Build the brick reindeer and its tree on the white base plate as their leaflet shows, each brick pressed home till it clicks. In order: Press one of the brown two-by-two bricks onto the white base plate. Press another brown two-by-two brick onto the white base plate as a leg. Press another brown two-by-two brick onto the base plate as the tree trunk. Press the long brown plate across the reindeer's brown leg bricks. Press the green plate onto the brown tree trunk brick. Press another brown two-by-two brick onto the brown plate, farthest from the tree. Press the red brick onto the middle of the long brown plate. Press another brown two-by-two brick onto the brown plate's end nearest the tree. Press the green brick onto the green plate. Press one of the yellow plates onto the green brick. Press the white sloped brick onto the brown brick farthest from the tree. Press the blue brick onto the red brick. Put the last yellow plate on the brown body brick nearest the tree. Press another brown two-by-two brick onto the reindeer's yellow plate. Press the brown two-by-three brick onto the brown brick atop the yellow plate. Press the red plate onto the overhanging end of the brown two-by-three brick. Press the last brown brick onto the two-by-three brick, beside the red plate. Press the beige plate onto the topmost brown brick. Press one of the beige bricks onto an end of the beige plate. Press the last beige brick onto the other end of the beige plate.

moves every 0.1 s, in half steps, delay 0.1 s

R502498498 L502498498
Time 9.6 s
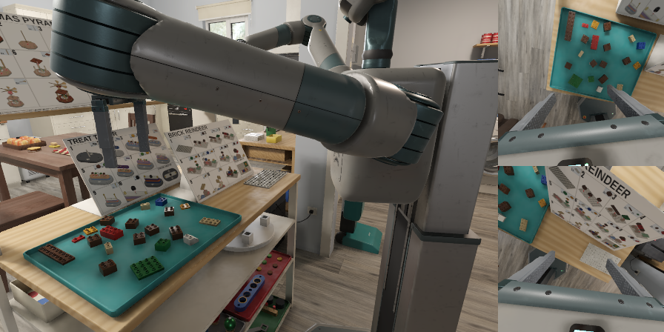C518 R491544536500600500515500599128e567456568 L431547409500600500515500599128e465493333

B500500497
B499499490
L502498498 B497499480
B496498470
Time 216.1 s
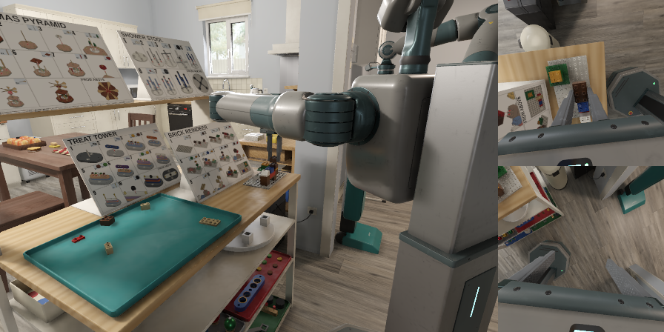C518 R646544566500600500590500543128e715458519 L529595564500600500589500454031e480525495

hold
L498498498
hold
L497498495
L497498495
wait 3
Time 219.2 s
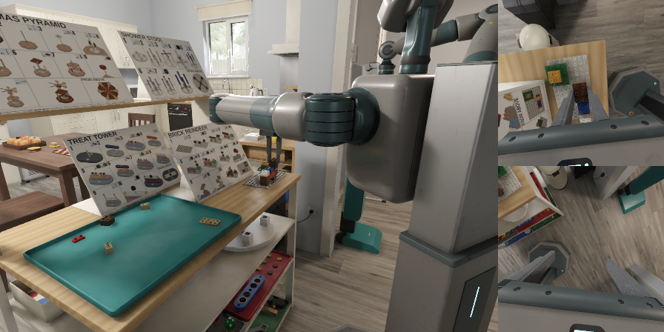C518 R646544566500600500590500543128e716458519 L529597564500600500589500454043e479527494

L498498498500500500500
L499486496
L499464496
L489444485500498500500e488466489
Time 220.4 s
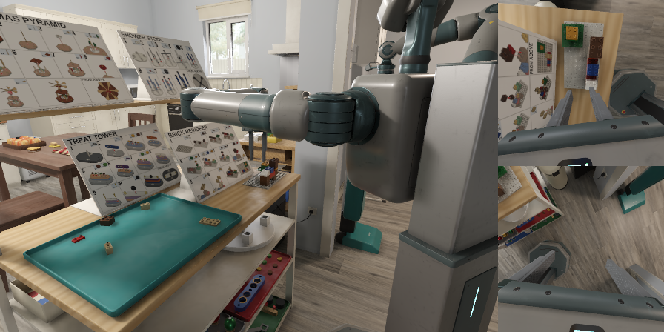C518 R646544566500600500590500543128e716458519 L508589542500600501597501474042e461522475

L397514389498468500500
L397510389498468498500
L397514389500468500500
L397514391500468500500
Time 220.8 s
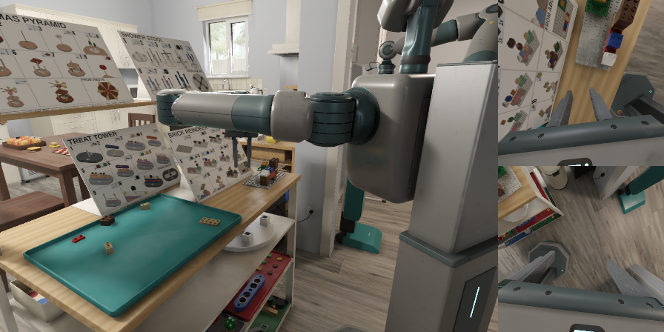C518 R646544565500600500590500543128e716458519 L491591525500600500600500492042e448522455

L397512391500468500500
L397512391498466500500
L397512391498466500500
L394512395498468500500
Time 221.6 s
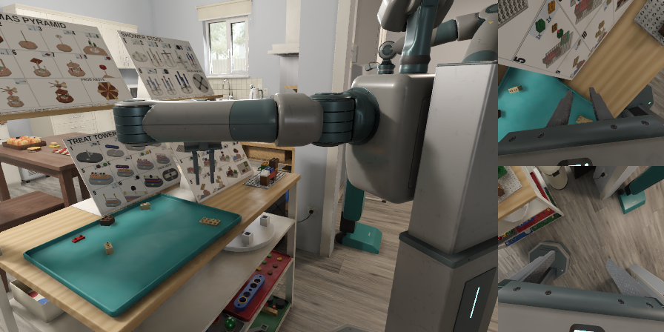C518 R646544565500600500590500543128e715458519 L457595492500600500596500528042e439526411

L383512407500468500500
L382512411500468500500
L381512410500468500500
L380512412500468502500
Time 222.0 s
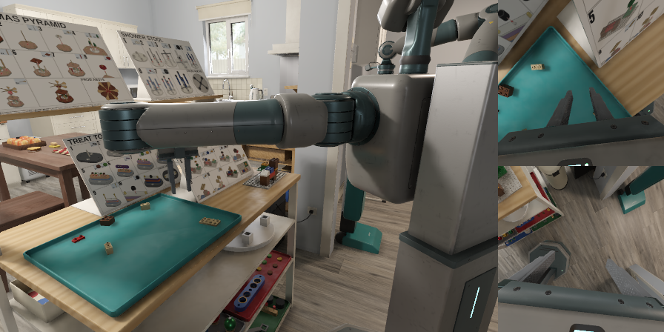C518 R646544565500600500590500543128e715458519 L439598477501600501590499545042e440526393

L380512412500466502500
L380512414500466502500
L380510414500468502500
L380510414500468502500
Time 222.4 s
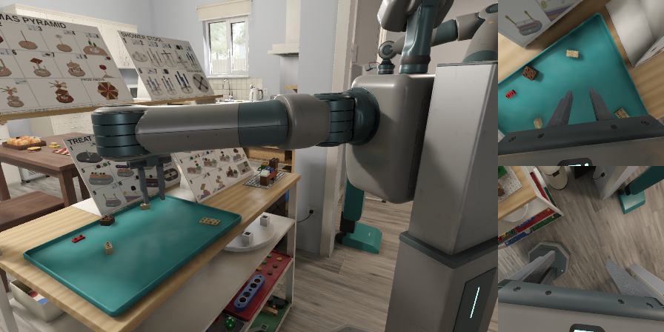C518 R646544565500600500590500543128e715458519 L419600463501600501580499560042e442526382

L380512412500468502500
L380512412500468502500
L382512415500468502500
L383510417500468502500
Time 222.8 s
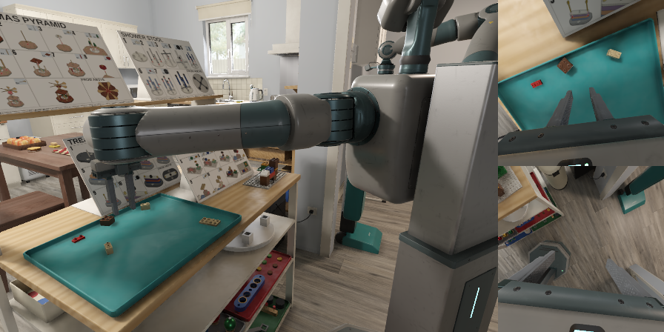C518 R646544565500600500590500543128e715458519 L400602449501600500568499573042e444527377

L387510420500470502500
L397508426500472502500
L411508437500476502500
Re497500503 L435512453500482502500e492500529
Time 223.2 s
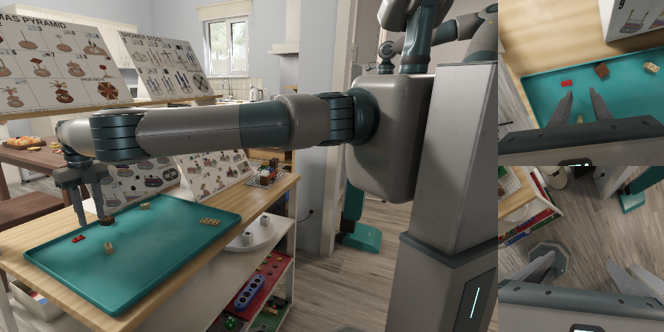C518 R646544565500600500590500543128e715458519 L381604437501600501555499584042e443527379

L458520468497488503500
L479520485
hold
L498506498
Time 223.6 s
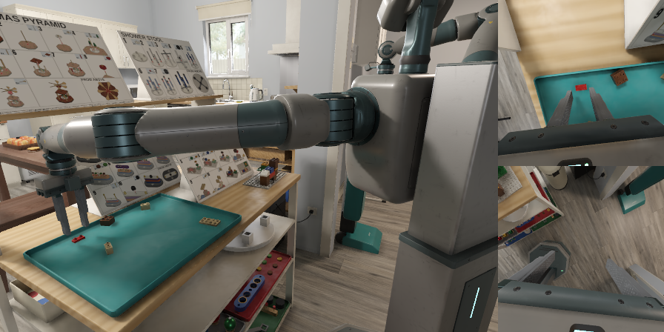C518 R646544565500600500590500543128e715458519 L374607432500600500549500587042e442528382

hold
L502498498
hold
L502498498502500500496
L502502500
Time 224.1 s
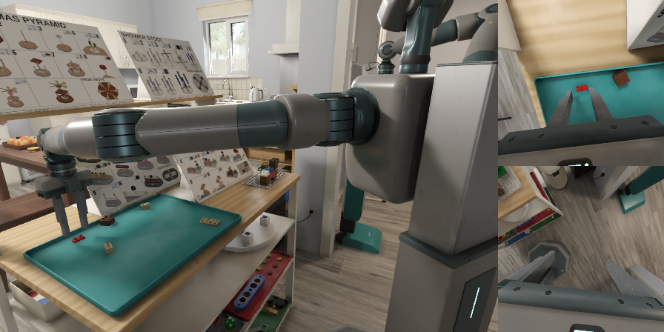C518 R646544565500600500590500543128e715458519 L374608431500600500549500587041e442528382

L502506500
L502514500500500500500
L504522501
L504526501
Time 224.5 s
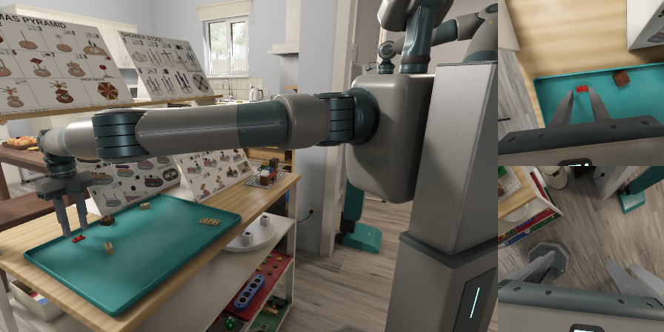C518 R646544565500600500590500543128e715458519 L374609432500600500549500587038e442528382

L502528500
L502524498
L502518498
hold
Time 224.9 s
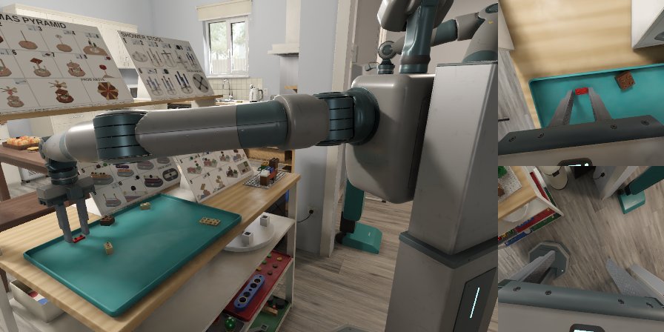C518 R646544565500600500590500543128e715458519 L374614432500600500549500587038e442529384

hold
hold
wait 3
L506496501
hold
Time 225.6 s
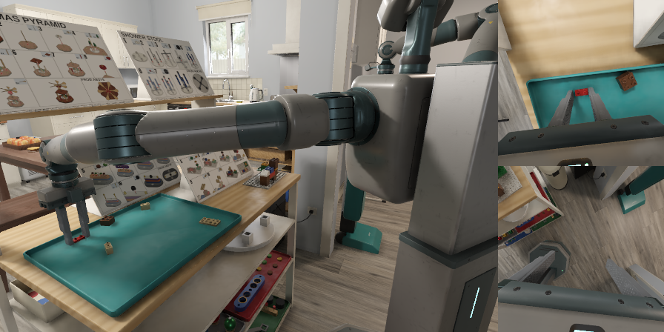C518 R646544565500600500590500543128e715458519 L374616432500600500549500587038e442529384

L506496501
hold
hold
L502498498500500500497
hold
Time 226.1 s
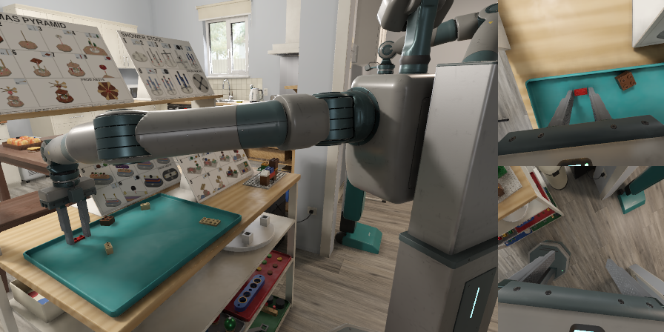C518 R646544565500600500590500543128e715458519 L374616432500600500549500587038e442529384

L502496498500500500497
hold
L502496500500500500497
hold
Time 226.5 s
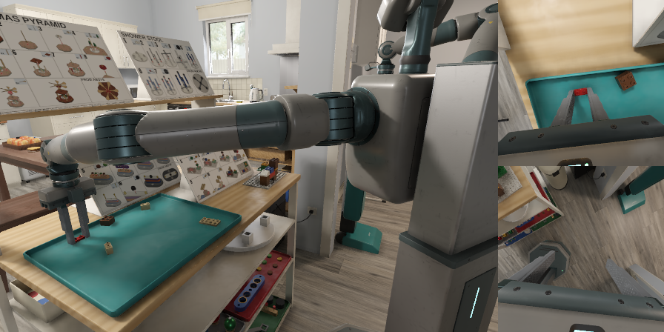C518 R646544565500600500590500543128e715458519 L374615432500600500549500587032e442529384

L502496500
L504478499
L508456502
L531446519500506500500
L562448542500514500500
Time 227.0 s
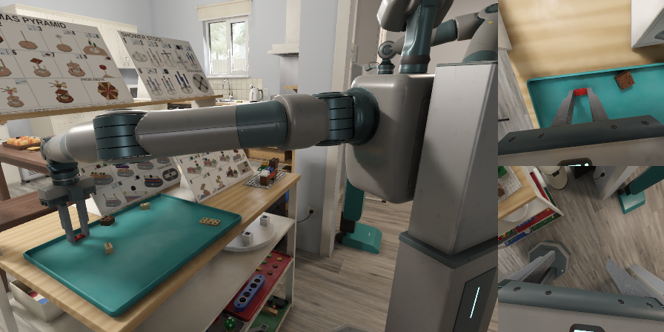C518 R646544565500600500590500543128e715458519 L375613432500600500549500587032e442529383

L593460563500524500500
L612472576500528500500
L621478582500530500500
L625482585500532500500
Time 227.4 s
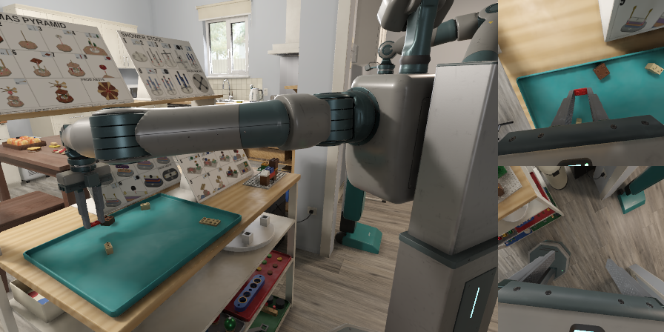C518 R646544565500600500590500543128e715458519 L386607441500600500558500582032e443527379

L627482585500532498500
L626482587500532498500
L626482587500532498500
L626482587500532498500e487496540
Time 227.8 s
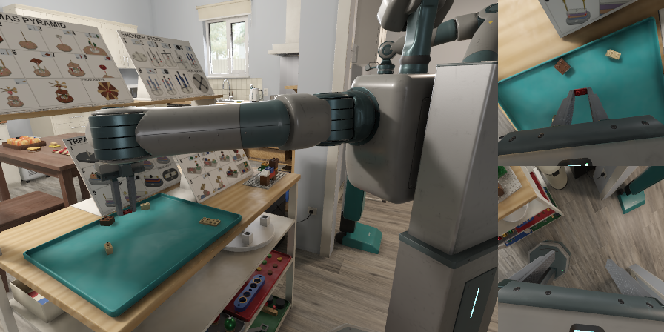C518 R646544565500600500590500543128e715458519 L405604454499600500571501571032e444527378

L627482585500532498500e485496548
L627482585500532498500e483494558
L625482585500534498500
L624482587500534498500
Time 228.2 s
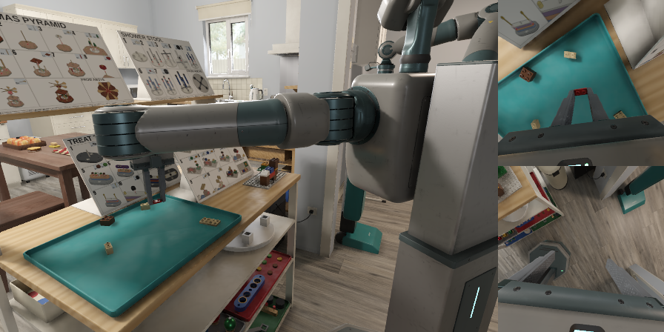C518 R646544565500600500590500543128e715458519 L428601470499600500583501555032e441526388

L624482587500532498500
L624482589500532498500
L621482590500532498500e489494606
L619482592500532498500
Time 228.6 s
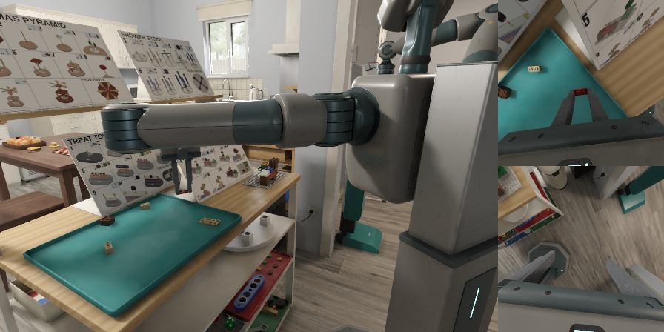C518 R646544565500600500590500543128e715458519 L445599482499600500591501541032e439526398

L616482595500532498500
L614482597500532500500
L611482600500532500500
L609482602500532500500e519494637
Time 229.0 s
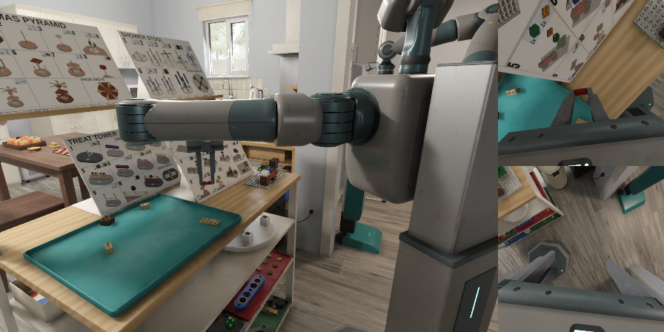C518 R646544565500600500590500543128e715458519 L463596498500600500597500524032e439526417

L606482603500532498500e530490642
L606482605502532498500e535486637
L606484605502532498500
L606482605502532500500
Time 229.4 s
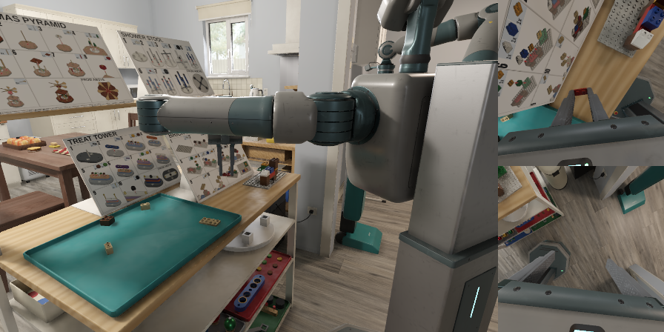C518 R646544565500600500590500543128e715458519 L480594515500600499600500506032e443524439

L605480607500532500500
L603482607500532500500
L603484607502532500500
L604484605502532500500e578492620
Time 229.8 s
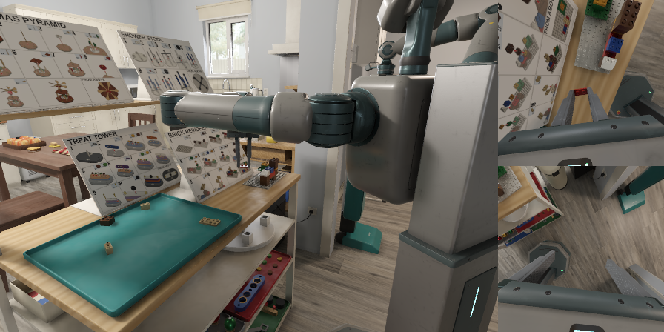C518 R646544566500600500590500543128e715459519 L497591532500600499599500489032e451523461

L604482605502532500500e588490620
L604482605502532500500e595486615
L602482602502532498500
L597484597502530498500
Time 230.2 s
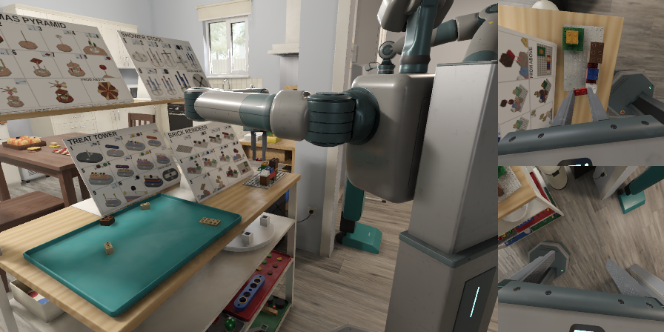C518 R646544566500600500590500543128e716458519 L513589550500600499596500471032e465521480

L585488586502526498500
L570494573502520500500
L547510549502514500500
L527522526
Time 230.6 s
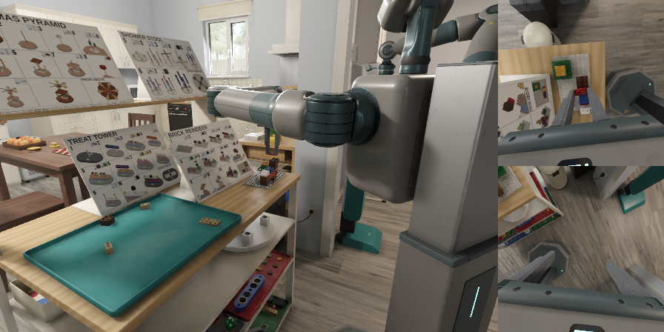C518 R646545566500600500590500543128e716458519 L528587565500600499590499457032e480521494

L510524510
hold
hold
L500500498502500500500
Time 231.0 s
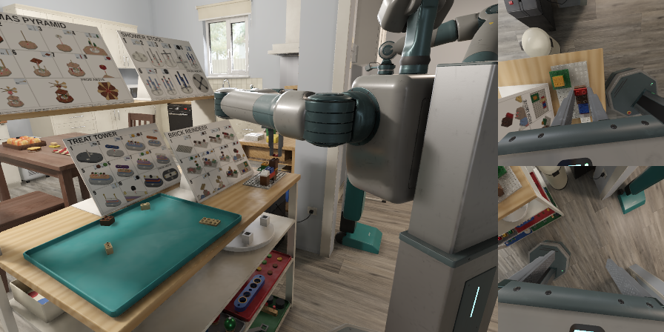C518 R646544566500600500590500543128e715458519 L531590568500600499589500454032e484523498

hold
hold
L497500495500500500490
L497504495500500500490
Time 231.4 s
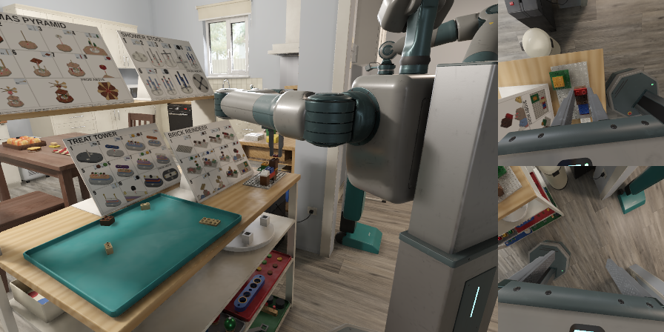C518 R646544566500600500590500543128e716459519 L531591569500600500589500454032e484523498

L497506495500500500490
L498506498
L498506498
L498506498
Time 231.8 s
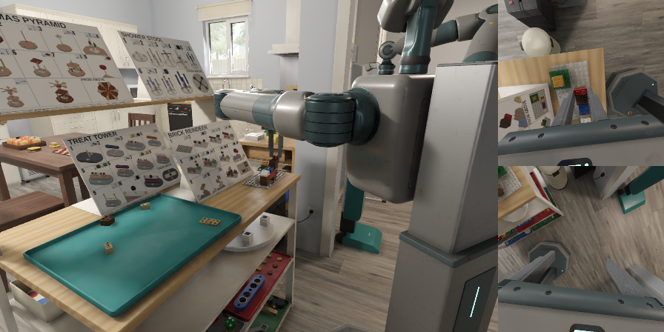C518 R646544566500600500590500543128e716459519 L531592568500600500589500454031e484524497

L498510498
L498512498
L498516498
L498518498
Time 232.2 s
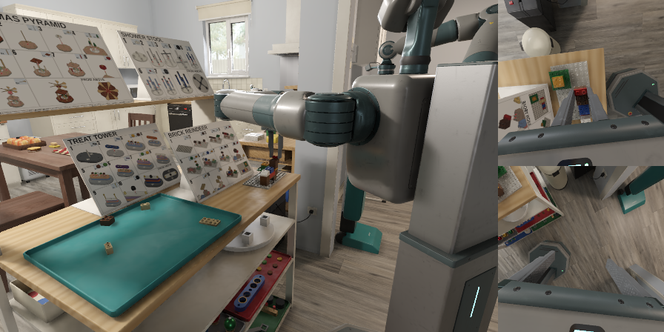C518 R646544565500600500590500543128e716458519 L531592568500600500589500454031e484524497

hold
hold
L499512496
L499508496
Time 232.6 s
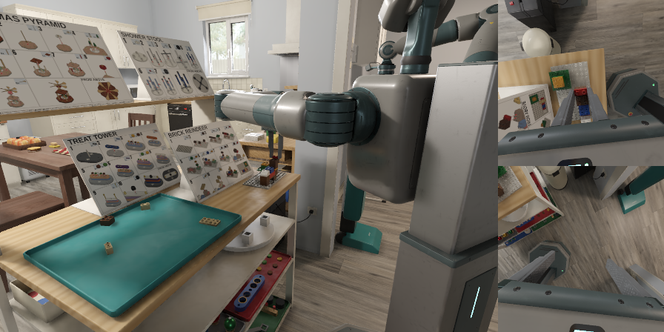C518 R647544565500600500590500543128e715458519 L531592569500600500589500454032e484524498

L499504496
L499502496
hold
hold
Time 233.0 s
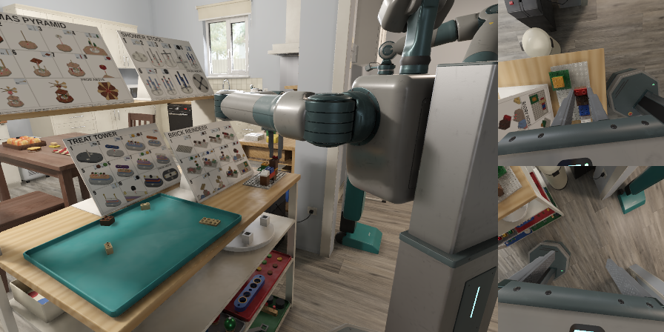C518 R646544566500600500590500543128e715459519 L531592569500600500589500454031e484524498

L499498496
L499494496
L499492496504500499500
L499492496507500495500e489494494
L499496496
L499500496
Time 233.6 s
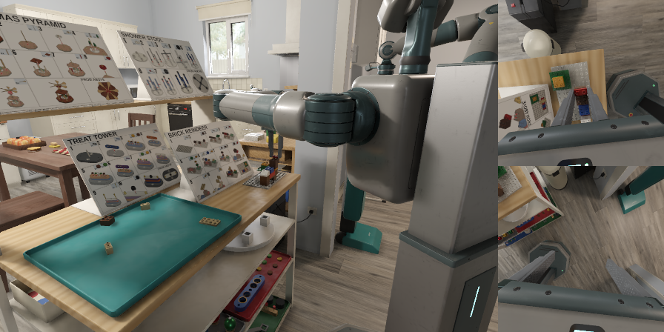C518 R646544566500600500590500543128e716459519 L531592568501600502589500454031e483524497

L499504496
L500506498
L498510498
L498512498
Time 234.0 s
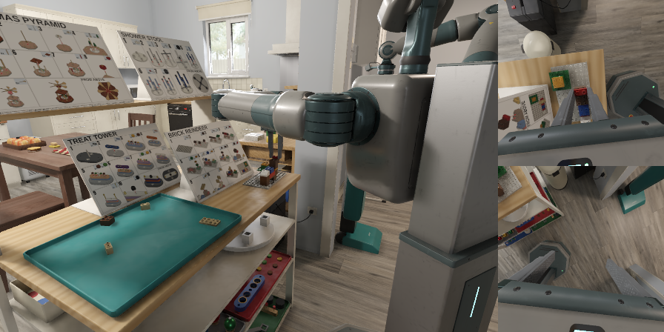C518 R646544566500600500590500543128e716458519 L531592568502600503589500454031e481524496

L498514498
L498518498500500500500
hold
L499516496
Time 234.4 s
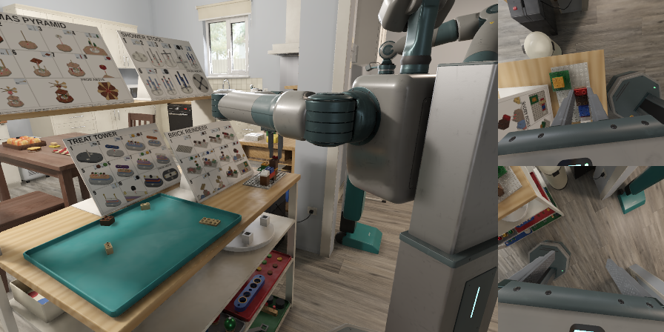C518 R647544565500600500590500543128e715458519 L531592568501600504589501454031e481524496

L497512495
L497508495
L497504495
hold
hold
